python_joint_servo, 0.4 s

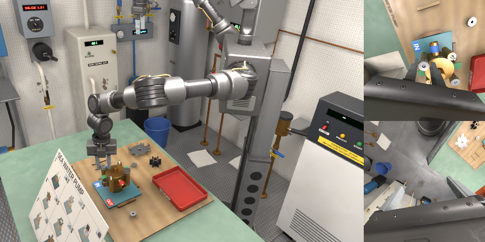R joints 141 8 -141 65 -84 62 125, 573 -242 543, 0 0 -100, 0 100 0, 110. L joints 98 39 -125 76 -62 13 -126, 587 407 133, 1 0 -100, -97 -26 -1, 30. Torso joints 886. Base. Camera 235 1295 909, 4 -86 -51, -99 -9 7
right.servo_j([2.468, 0.133, -2.464, 1.127, -1.471, 1.078, 2.188])
right.gripper.move(0.110)
left.servo_j([1.710, 0.676, -2.190, 1.327, -1.074, 0.222, -2.206])
left.gripper.move(0.030)
torso.move(0.886)
base.move(0.000, 0.000, 0.000)

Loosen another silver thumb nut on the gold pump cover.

right.servo_j([2.470, 0.134, -2.461, 1.130, -1.472, 1.075, 2.191])
left.servo_j([1.678, 0.692, -2.113, 1.312, -1.126, 0.197, -1.932])
left.gripper.move(0.000)
